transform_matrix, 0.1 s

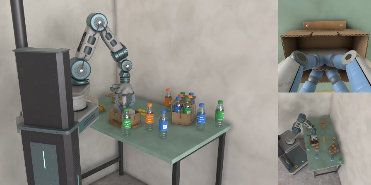R 382 -168 94, -2 2 -100, 97 26 -1, 6, tips 0 -12 157, 12 0 157, 0 14 157, -14 0 157. Base. Camera -1210 -688 696, 92 25 -29, 26 -97 -1
matrix: -0.259 0.966 -0.021 0.382 0.966 0.259 0.020 -0.168 0.025 -0.015 -1.000 0.094; gripper: 0.006; thumb: 0.000 -0.012 0.157; index: 0.012 0.000 0.157; middle: 0.000 0.014 0.157; ring: -0.014 0.000 0.157
base: 0.000 0.000 0.000

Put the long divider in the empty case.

matrix: -0.259 0.966 -0.021 0.382 0.966 0.259 0.021 -0.168 0.026 -0.015 -1.000 0.101; gripper: 0.016; thumb: 0.000 -0.018 0.157; index: 0.018 0.000 0.157; middle: 0.000 0.019 0.157; ring: -0.020 0.000 0.157
